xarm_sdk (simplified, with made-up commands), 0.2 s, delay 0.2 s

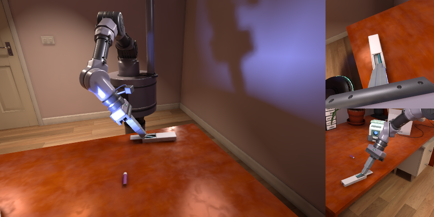R 476 375 784, -30 50 -82, 85 53 1, 0. Camera 963 692 1126, -84 -39 -38, -43 90 1
arm.set_servo_cartesian([476.1, 374.7, 783.7, 179.3, -35.3, 122.1])
arm.set_gripper_position(0)

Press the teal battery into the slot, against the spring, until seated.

arm.set_servo_cartesian([472.6, 380.7, 773.0, 180.0, -32.0, 121.7])
